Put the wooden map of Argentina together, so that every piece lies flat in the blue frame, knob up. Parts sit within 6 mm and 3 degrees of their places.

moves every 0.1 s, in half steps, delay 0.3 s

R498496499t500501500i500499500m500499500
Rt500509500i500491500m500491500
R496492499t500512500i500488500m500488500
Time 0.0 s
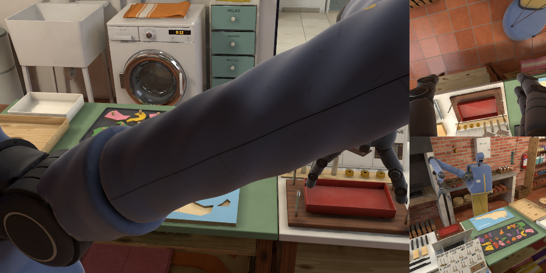C530 R576640437500600500408500540152t500408677i515590678m485590678e554521334

Rt500511499i500489499m500489499
Rt500508499i500490499m500490499
Rt500507500i500489500m500489500
Rt500506500i500488500m500488500
Rt500506500i500488500m500488500
Rt500507500i500488500m500488500
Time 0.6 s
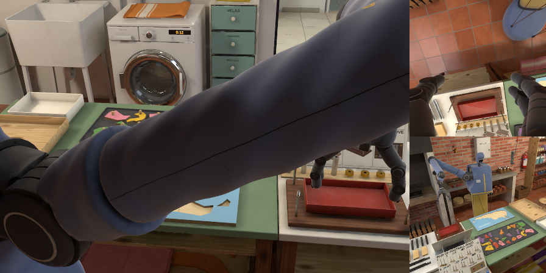C530 R576639437500600500408500540128t500423676i515574678m485574678e554520334

Rt500508500i500488500m500488500
R496494499t500508500i500488500m500488500
R494492499t500509500i500488500m500488500
R496494499t500509500i500488500m500488500
Rt500510500i500488500m500488500
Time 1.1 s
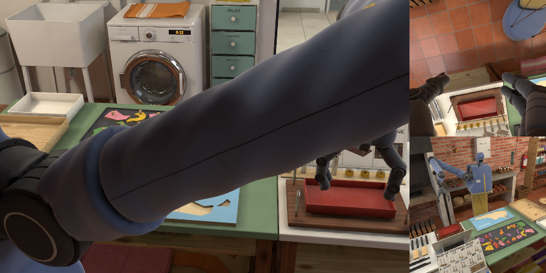C530 R576639437500600500408500540099t500434677i515555678m485555678e554520334

Rt500510500i500488500m500488500
Rt500510500i500488500m500488500
Rt500512500i500488500m500488500
R496494499t500512500i500488500m500488500
R496486499t500512500i500488500m500488500e504496499
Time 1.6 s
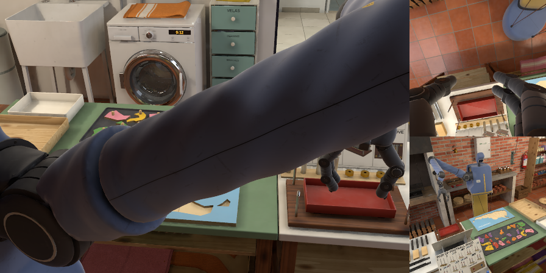C530 R576639437500600500408500540067t500448677i515538678m485538678e554520334

R498476499t500512500i500489500m500489500e504484499
R498466499t500512500i500495500m500495500e504472499
R496458499t500513500i500496500m500496500e504466499
R496446499t500513500e502460500
R496444499t500503499i500495499m500495499e500458500
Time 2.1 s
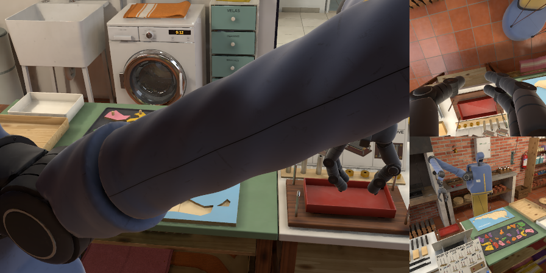C530 R576635437500600500408500540032t500466677i515520678m485520678e554516334

R498452499t500509496i500490497m500490497e502462500
R498458499t500515493i500486495m500486495e504466501
R498456499t500501500i500501500m500501500e504466501
R498454499t500503500i500501500m500501500e504464499
R496454499t500493504i500509503m500509503e504462499
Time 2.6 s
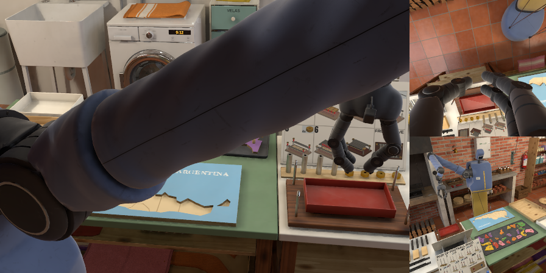C530 R576623437500600500408500540009t500481675i515513677m485513677e553504334

R496452499e504460501
R496454499e504462501
R498454499e504462501
R498454499e504462501
R498454499e504462501
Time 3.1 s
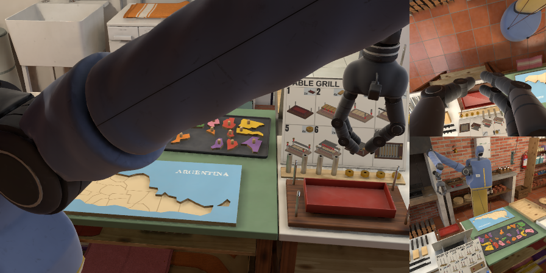C530 R576611437500600500408500540012t500482676i515516677m485516677e553492334

R496454499e504462499
R496454499e504462499
R496452499e504462501
R496454499e504462501
R496456499e504464501
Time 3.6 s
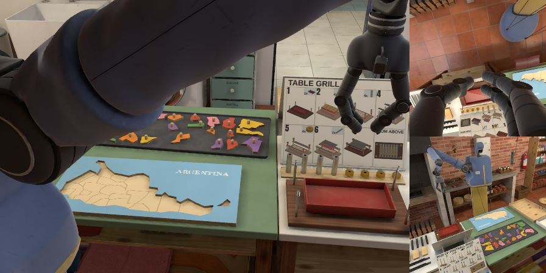C530 R576599437500600500408500540013t500481676i515517678m485517678e553480334

R498460499e506466501
R498468499e509470502
R496480499e508482500
hold
hold
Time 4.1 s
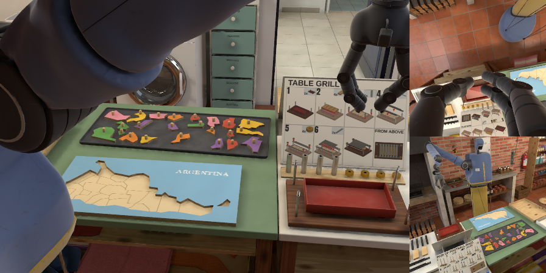C530 R576588437500600500408500540013t500481676i515517678m485517678e554469334

hold
hold
hold
B501501502
B507504511
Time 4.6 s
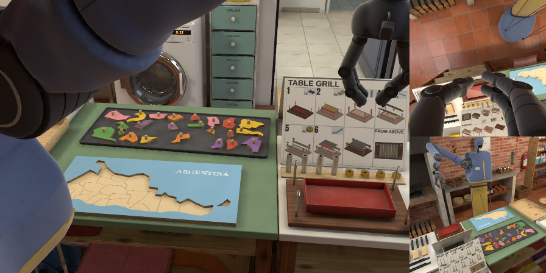C530 R576587437500600500408500540013t500481676i515517678m485517678e554468334

B516511526
B526519541
R495498515 B534525554
B539528563
B541530567
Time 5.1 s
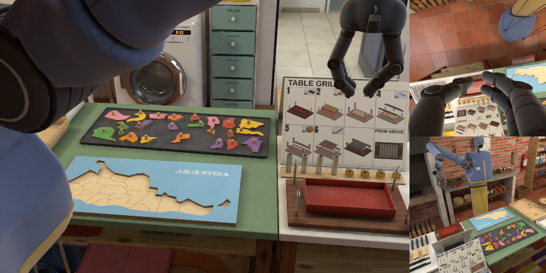C530 R570587456499600501406499533013t500481676i515517678m485517678e555468355

B540529564
B535525556
B527519543
B517512528
hold
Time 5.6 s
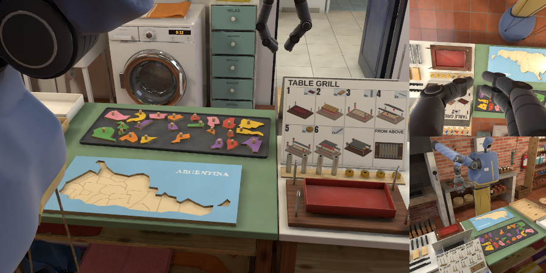C530 R540587524500600499401500510013t500481676i515517678m485517678e550468418

hold
hold
hold
hold
hold
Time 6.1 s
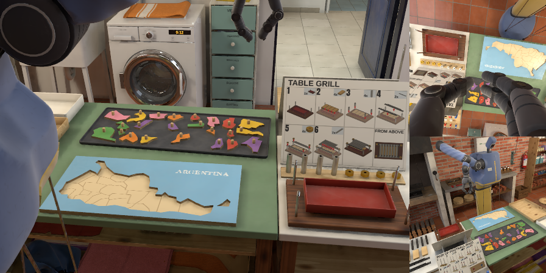C530 R533587534500600500400500505013t500481676i515517678m485517678e547469431

hold
hold
hold
hold
E496502
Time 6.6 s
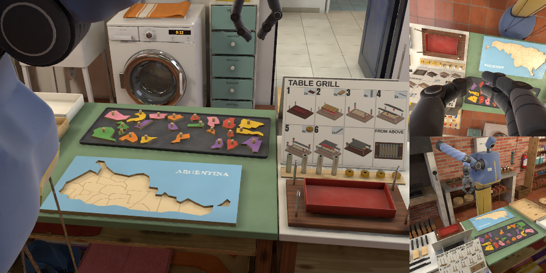C530 R532587536500600500400500505013t500481676i515517678m485517678e547468432

E476511
E445526
E412542
E392552
E388554
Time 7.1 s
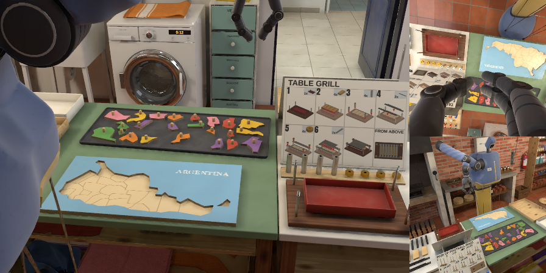C530 R532587536500600500400500506013t500481676i515517678m485517678e547468432

E404546
E436531
hold
hold
hold
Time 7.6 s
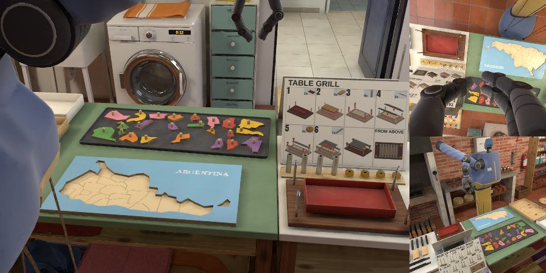C530 R532587535500600500400500506013t500481676i515517678m485517678e547468431

hold
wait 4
R498498497
R501500495
R503502493
R507504491
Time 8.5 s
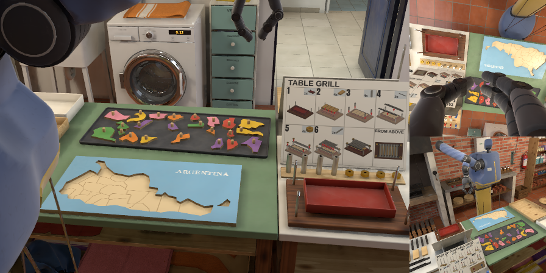C530 R532587535500600500400500506013t500481676i515517678m485517678e547468431

R508506490
R510506489503500501500
R511508487
R512512486
R514516485503500501500
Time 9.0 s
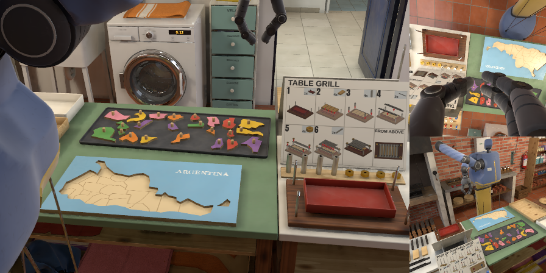C530 R535589534499600500400499506013t500481676i515517678m485517678e549471429

R514518485
R515520482
R516522481501500502500e516530484
R515526479e520538479
R515528479503498501500e519538477
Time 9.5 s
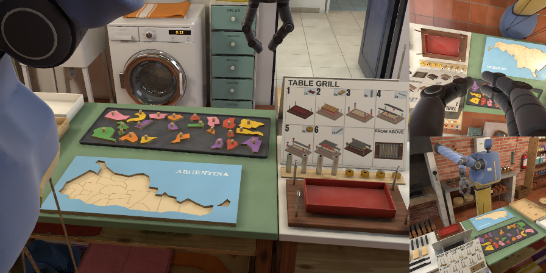C530 R539595530498600502400498505013t500481676i515517678m485517678e551475424

R515530479503498501500e517536478
R514534480501498502500e518538480
R511538479501498502500e517542483
R511540479501496502500e518544480
R509542480501496502500e519546481
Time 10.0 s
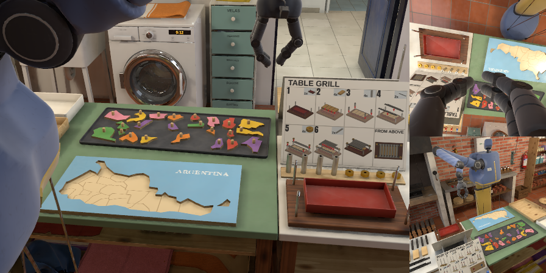C530 R544604525496600504400496504013t500481676i515517678m485517678e556485418

R507544480501496502500e519548481
R503546482501496502500e519550484
R500550484501496502500e518550487
R496552486501494502500e519554489
R493552485501492502500e517554490
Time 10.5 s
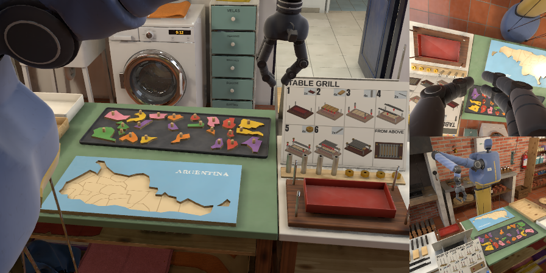C530 R547616520493600505400493500013t500481676i515517678m485517678e560497412

R490554487501492502500e516554495
R488556488501492502500e515556498
R486556492501492502500e514554501
R483556494501490502500e514554503
R478556495501490502500e512552504
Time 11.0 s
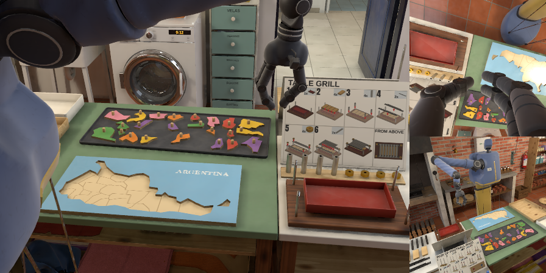C530 R546632517490599505401490493013t500481676i515517678m485517678e565511410

R475554497501488502500e511552507
R474554499501488502500e511550510
R471554501501488502500e509550515
R469552502500486500500e510548517
R468550505502486499500e508544521
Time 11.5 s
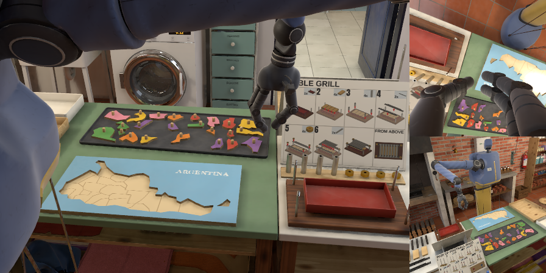C530 R540648517487599505402488483013t500481676i515517678m485517678e568525412

R466548506502486499500e506546522
R465546504500484500500e505546525
R465542507502484499500e505538525
R464540510502484499500e505534527
R464538510502484499500e504532530
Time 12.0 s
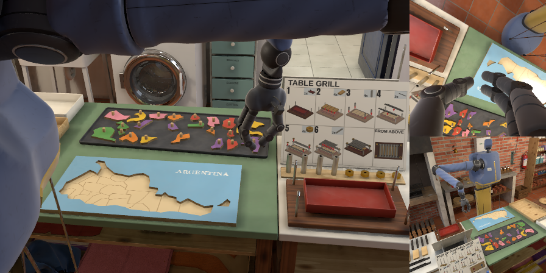C530 R532662519486599503406488469013t500481676i515517678m485517678e570538418

R466536509502484499500e503532533
R467532511501484497500e503526533
R468530510501484497500e500524535
R470528509501482497500
R471524510501484497500
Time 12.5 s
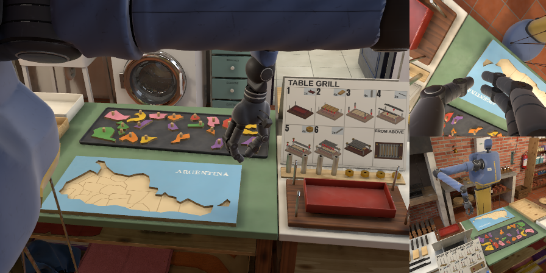C530 R523673522487599502411489455013t500481676i515517678m485517678e571547427

R473524509502484496500
R473522509502484496500
R477518509500486496500
R477516509500486496500e500510535
R480514510501486495500e500498535
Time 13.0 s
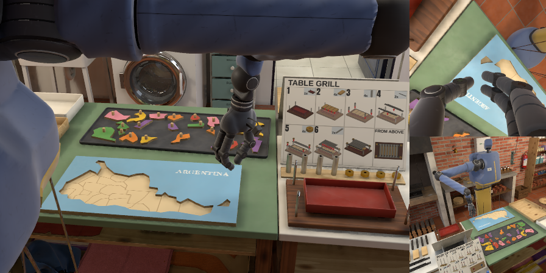C530 R516681525489599501419492442013t500481676i515517678m485517678e571553436

R481514511501484495500e498498536
R478516511501482495500e498502539
R481512511501484495500e497500534
R486508508501486495500e497498530
R489506504500488496500
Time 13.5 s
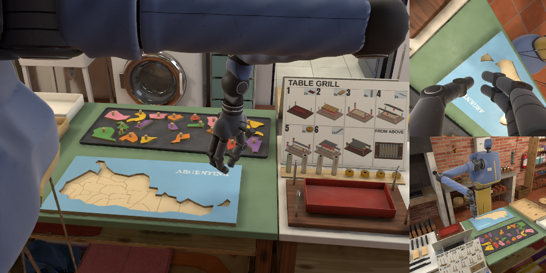C530 R512685528493600500426495432013t500481676i515517678m485517678e570555444

R490504503500490496500
R490504503500492496500
R493504504501492497500
R495502503501492497500e498496513
R495500503501494497500
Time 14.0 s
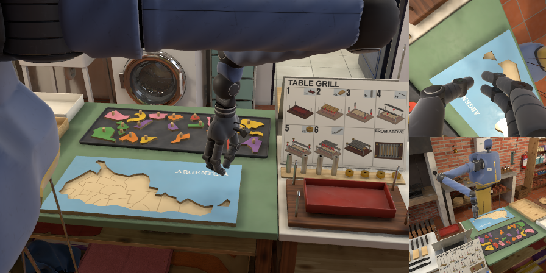C530 R510688530497600500434498425013t500481676i515517678m485517678e569555451

R495498503501496497500
R496500500501496497500
hold
R497498499
hold
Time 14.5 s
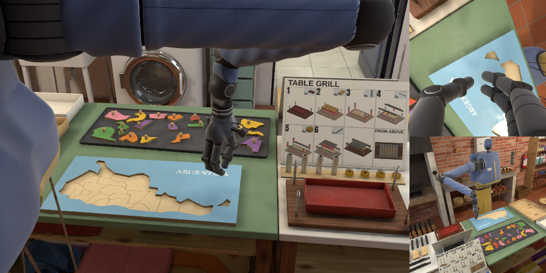C530 R509689531499600500438499421013t500481676i515517678m485517678e569555454

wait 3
R497498518500498500500
R495502543e492498542
R492506572
R489506595
R487510615497500499500
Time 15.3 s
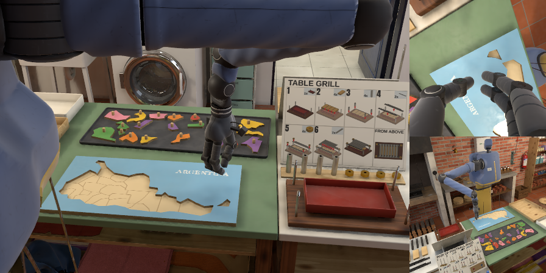C530 R509690535499600500439500421013t500481676i515517678m485517678e568555459

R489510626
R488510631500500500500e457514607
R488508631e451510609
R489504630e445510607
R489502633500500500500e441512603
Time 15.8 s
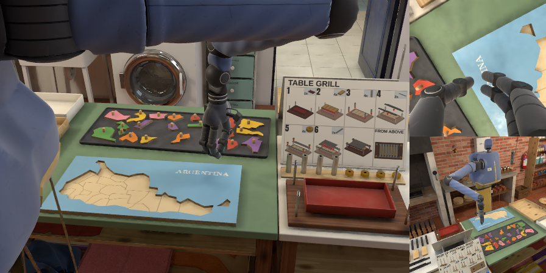C530 R507693567499600498439497421013t500481676i515517678m485517678e559558487

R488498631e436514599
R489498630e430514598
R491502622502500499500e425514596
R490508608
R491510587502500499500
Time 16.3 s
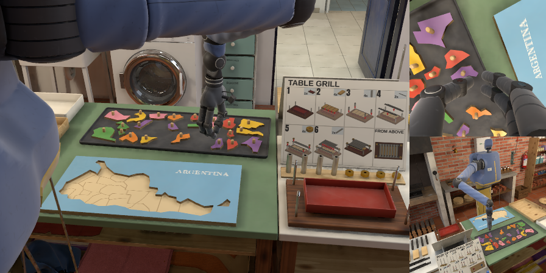C530 R504695603498600497439496421013t500481676i515517678m485517678e542560515

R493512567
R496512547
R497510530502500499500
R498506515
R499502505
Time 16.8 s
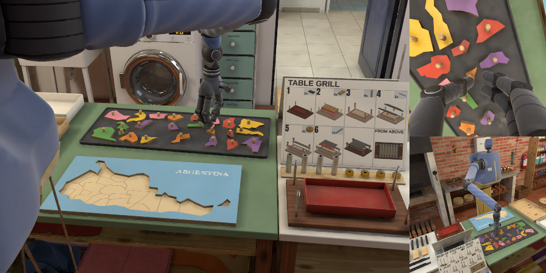C530 R503698626497600496439495421013t500481676i515517678m485517678e526565533

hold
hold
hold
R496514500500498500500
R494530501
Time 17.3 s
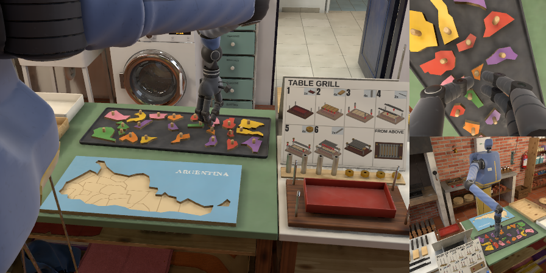C530 R503700629498600496439496421013t500481676i515517678m485517678e524566535

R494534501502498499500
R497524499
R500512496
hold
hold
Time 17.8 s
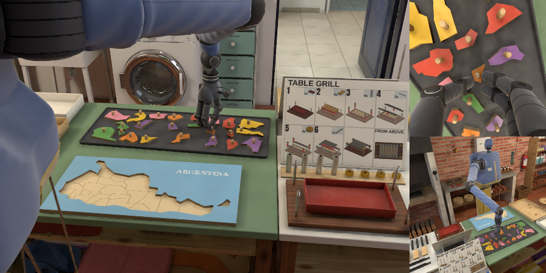C530 R502707630498600497441496420013t500481676i515517678m485517678e521570536

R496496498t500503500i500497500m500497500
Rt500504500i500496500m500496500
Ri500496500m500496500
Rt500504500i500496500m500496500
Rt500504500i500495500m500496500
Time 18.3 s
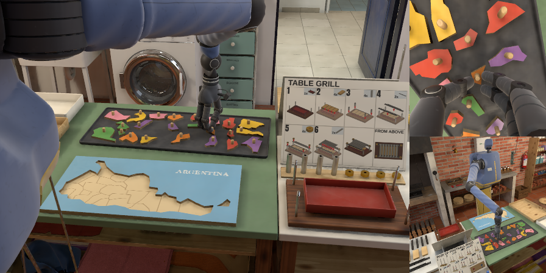C530 R502707629498600497441496420009t500483676i515515678m485515678e521570536

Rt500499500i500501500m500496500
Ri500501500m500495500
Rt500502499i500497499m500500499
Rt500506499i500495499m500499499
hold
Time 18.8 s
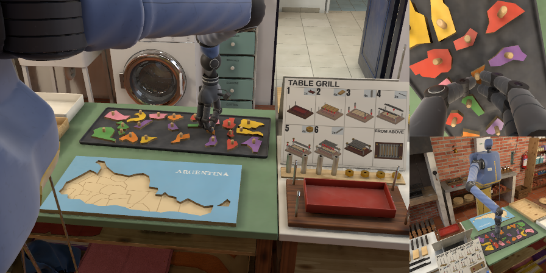C530 R502707629498600497441496420005t500484677i515514678m485509678e521570536

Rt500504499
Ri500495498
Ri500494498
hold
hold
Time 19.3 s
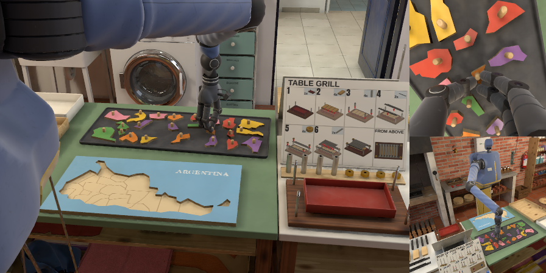C530 R502707629498600497441496420002t500487677i515513679m485509677e521570536

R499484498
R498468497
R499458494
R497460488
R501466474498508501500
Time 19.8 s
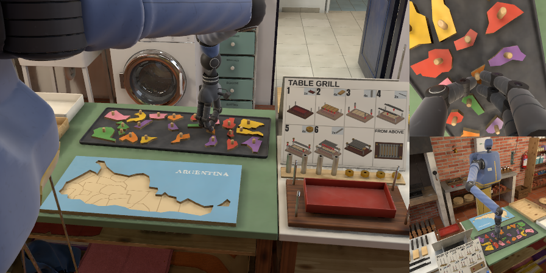C530 R502704629498600497440497420002t500486677i515513679m485508677e523568535

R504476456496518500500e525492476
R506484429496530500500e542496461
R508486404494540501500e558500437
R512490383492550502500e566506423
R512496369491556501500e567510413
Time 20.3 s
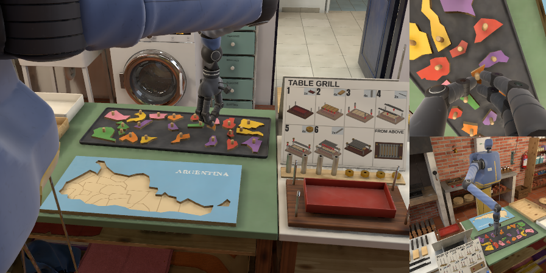C530 R503698620498600496431495428002t500486677i515513679m485508677e531564527

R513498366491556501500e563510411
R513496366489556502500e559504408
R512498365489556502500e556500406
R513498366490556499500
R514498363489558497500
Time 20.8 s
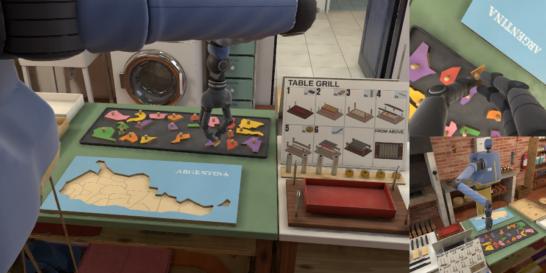C530 R506697586494599492405492471002t500486677i515513679m485508677e550564502

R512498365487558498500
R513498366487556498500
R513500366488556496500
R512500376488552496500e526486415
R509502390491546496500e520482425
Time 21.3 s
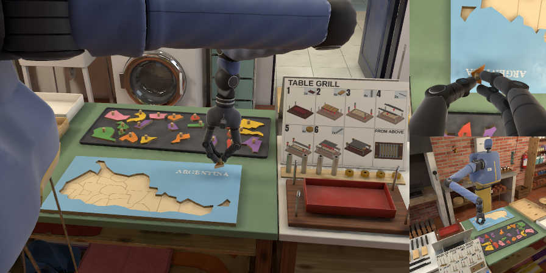C530 R510697549491599487403494524002t500486677i515513679m485508677e563563475

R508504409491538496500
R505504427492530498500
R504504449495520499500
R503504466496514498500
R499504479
